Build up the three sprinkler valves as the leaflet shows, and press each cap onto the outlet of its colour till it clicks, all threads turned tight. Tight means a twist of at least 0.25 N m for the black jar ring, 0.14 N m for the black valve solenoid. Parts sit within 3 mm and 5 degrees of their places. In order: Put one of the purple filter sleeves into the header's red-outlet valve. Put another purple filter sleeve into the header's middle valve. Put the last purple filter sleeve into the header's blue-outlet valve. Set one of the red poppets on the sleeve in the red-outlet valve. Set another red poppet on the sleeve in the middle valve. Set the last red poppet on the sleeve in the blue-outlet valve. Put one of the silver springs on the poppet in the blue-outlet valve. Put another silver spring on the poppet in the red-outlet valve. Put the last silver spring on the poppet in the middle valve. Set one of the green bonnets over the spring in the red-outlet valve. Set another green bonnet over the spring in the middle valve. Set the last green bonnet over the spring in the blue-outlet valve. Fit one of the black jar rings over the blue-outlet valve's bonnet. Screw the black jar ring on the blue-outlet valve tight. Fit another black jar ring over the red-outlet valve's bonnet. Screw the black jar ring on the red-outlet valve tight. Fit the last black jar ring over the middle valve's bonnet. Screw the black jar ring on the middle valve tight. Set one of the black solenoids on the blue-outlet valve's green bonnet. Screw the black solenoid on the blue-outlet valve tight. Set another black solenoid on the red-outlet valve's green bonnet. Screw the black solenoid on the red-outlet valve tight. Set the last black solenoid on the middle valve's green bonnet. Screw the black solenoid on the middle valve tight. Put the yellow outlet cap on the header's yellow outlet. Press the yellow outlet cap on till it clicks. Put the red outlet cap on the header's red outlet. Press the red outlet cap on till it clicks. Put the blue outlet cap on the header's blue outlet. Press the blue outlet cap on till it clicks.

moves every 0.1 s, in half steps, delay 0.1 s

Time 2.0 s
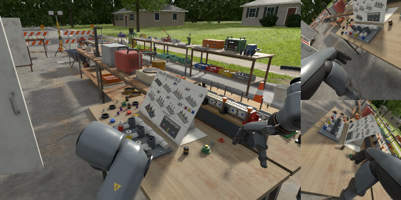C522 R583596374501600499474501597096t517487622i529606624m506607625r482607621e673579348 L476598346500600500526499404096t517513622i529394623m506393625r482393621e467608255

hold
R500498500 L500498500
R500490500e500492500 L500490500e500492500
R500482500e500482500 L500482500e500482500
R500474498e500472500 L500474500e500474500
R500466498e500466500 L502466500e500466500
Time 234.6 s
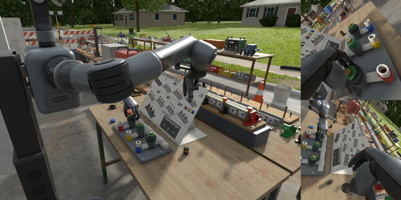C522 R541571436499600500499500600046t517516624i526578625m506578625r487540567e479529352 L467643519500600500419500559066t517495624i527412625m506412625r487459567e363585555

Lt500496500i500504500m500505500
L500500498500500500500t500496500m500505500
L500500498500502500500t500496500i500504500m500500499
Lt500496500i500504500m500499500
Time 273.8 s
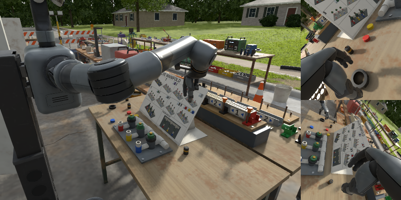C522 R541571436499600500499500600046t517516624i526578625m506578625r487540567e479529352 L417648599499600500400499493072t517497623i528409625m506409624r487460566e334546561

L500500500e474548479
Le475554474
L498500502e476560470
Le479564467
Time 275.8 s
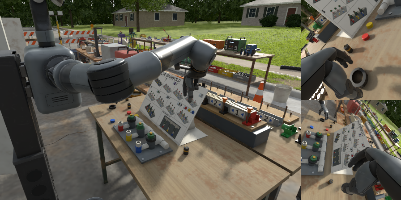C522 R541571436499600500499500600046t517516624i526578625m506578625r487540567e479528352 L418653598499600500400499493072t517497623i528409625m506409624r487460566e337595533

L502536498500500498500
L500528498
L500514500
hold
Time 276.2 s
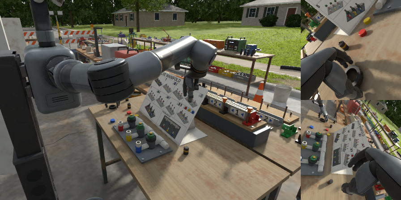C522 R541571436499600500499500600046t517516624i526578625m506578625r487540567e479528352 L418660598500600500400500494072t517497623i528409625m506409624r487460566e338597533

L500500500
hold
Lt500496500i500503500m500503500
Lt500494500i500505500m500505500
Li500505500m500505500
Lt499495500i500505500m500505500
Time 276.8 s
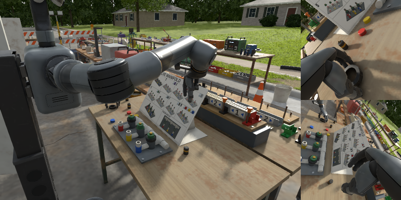C522 R541571436499600500499500600046t517516624i526578625m506578625r487540567e479528352 L418660598500600500400500494064t517494623i527413625m506413624r487460566e338597533

Lt499495500i500505500m500505500
Lt500495500i500505500m500505500
Lt500496500i500505500m500505500
Lt500501500i500505500m500499500
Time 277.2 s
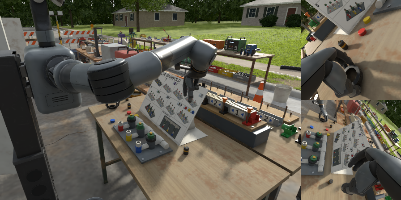C522 R541571436499600500499500600046t517516624i526578625m506578625r487540567e479528352 L418660598500600500400500494055t517489623i527418625m506418625r487460566e338597533

Lt500495500i500502500m500502500
Lt501484499i500506500m500506499r500500498
Lt502474496i499510499m500512497r500500497
Lt502473495i499512498m500513497
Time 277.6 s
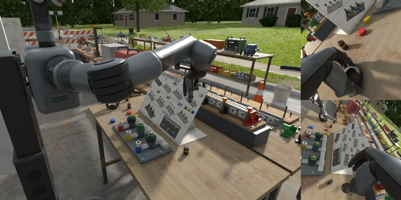C522 R541571436499600500499500600046t517516624i526578625m506578625r487540567e479528352 L418660598500600500400500494052t517487624i527419625m506418625r487460565e338597533

L500496500t502473495i499515498m500515497r500500497
L500474500r500500497e498500498
L505450495
L526438475500496500500r500500497
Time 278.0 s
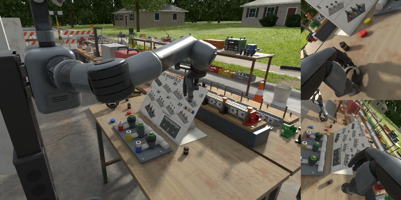C522 R541571436499600500499500600046t517516624i526578625m506578625r487540567e479528352 L419655597500600500400500494051t516487624i527420625m506419625r487459561e337596532

L546436455500490500500
L564448439498486500500
L574464429498484500500m500514497r500499498
L575474425500482500500
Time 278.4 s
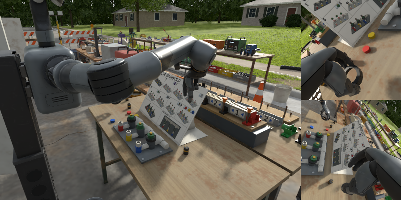C522 R541571436499600500499500600046t517516624i526578625m506578625r487540567e479529352 L432643585500600500401500484051t516487624i527420625m506419625r487459559e339599529

L574478421500480500500e536534465
L572480419500478500500r500499498e543536461
L569480415500476500500e545534459
L565478414500476500500e547530458
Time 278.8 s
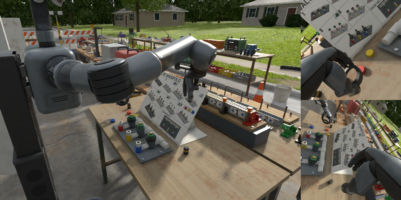C522 R541571436499600500499500600046t517516624i526578625m506578625r487540567e479529352 L448639567499600500405499468051t516487624i527420625m506419625r487458557e348606521

L563480413500476500500e551526456
L560482411500476500500
L558480410500474500500
L555478406500474500500e551514470
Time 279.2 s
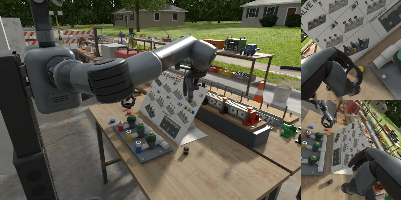C522 R541571436499600500499500600046t517516624i526578625m506578625r487540567e479529352 L462634547499600500413499450051t516487624i527420625m506419625r486458556e359611511

L553480404500476500500e547506491
L549480405500476500500e549500509
L545480404500476500500e555496524
L544480400498476500500e565492530
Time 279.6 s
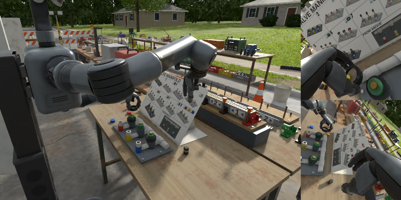C522 R541571436499600500499500600046t517516624i526578625m506578625r487540567e479529352 L472630528500600500423500437051t516487624i527420625m506419625r486458556e367612510

L540482401498476500500e574486527
L538484399498478500500e578484514
L532490400498480500500e574490480
L527502409500482500500e558496454
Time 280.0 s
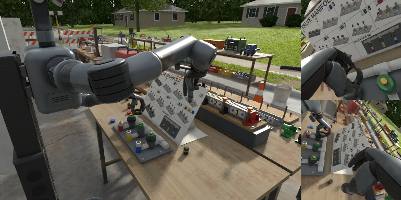C522 R541571436499600500499500600046t517516624i526578625m506578625r487540567e479529352 L481626503499600500437500423051t516487624i527420625m506419625r486458556e386609513

L522516423500484500500t503473495r500499500e543496449
L513530453498486500500e522498463
L506538480498488500500e506500478
L501526496498492500500
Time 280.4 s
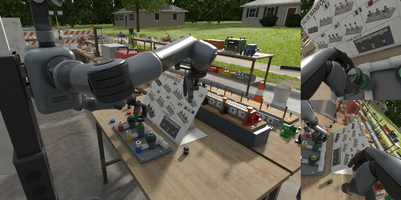C522 R541571435499600500499500600046t517516624i526578625m506578625r487540567e479529352 L485632491499600500446500416051t516487624i527420625m506419625r486457556e392609505

hold
hold
hold
L499508496
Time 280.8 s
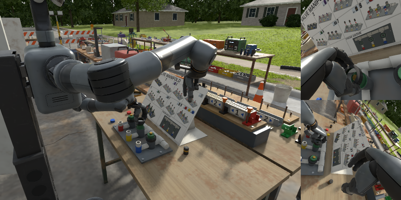C522 R541571436499600500499500600046t517516624i526578625m506578625r487540567e479529352 L485633491499600500447499415051t516487624i527420625m506419625r486457556e392609505

L501516496502500498500
L500518498
L500518500502502498500
L500522500
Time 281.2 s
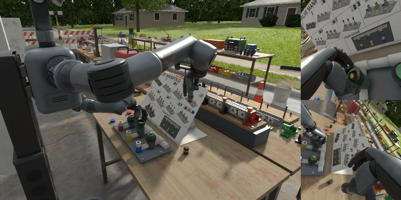C522 R541571436499600500499500600046t517516624i526578625m506578625r487540567e479529352 L485637491500600501446501416051t516487624i527420625m506419625r486457556e391609505

L500528500
L500526500
L500520500
L498510500
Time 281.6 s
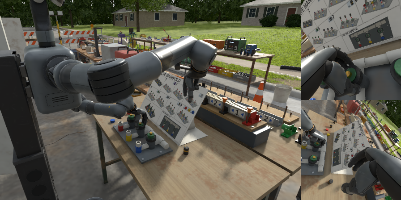C522 R541571436499600500499500600046t517516624i526578625m506578625r487540567e479529352 L485642491500600501446501416051t516487624i527420625m506419625r486457556e389610505

hold
hold
L500502498500520500500
L498500498500544500500e478500547
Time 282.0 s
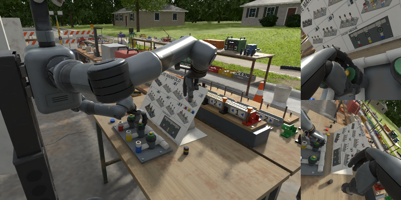C522 R541571436499600500499500600046t517516624i526578625m506578625r487540567e479529352 L485642491501600501441501419051t516487624i527420625m506419625r486457556e388610506

L496500501500570500500e471490585
L494500501500590500500
L494500501500598502500e467470604
L492498502500598502500
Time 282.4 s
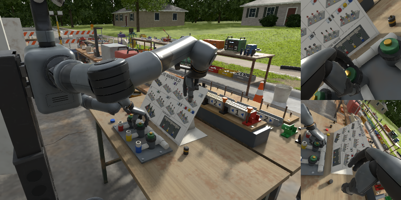C522 R541571436499600500499500600046t517516624i526578625m506578625r487540567e479529352 L484642491500600501405500469051t517487624i527420625m506419625r486457556e382606526

L493498503498600500500
L493498503498600500500e509430600
L493498505500598500500
L493498505500598500500
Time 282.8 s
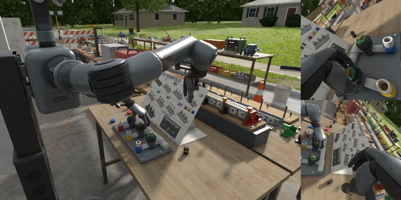C522 R541571436499600500499500600046t517516624i526578625m506578625r487540567e479528352 L483643491500600500409500542051t517486624i527419625m506418625r486457556e384592547

L493498507500598502500
L495498507500598502500e572422535
L496496509500598502500
L498496509500600502500
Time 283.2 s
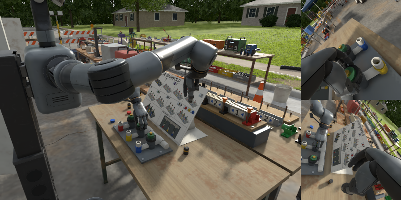C522 R541571435499600500499500600046t517516624i526578625m506578625r487540567e479528352 L483643492500600500461500592051t516485624i527419625m506417625r486457556e398576555

L500496508500600502500
L500494510500600500500
L502496508502600500500
L502496508502596500500
